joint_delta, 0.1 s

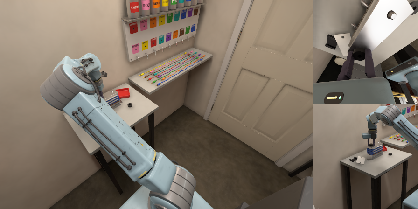R joints -20 48 -49 81 14 80 167, 643 -67 120, 0 0 -100, -68 -74 0, 27. Torso joints 464. Base. Camera -1 127 636, 52 -50 -69, -70 -72 0

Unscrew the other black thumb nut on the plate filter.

R515493527495483491430473 B500500500
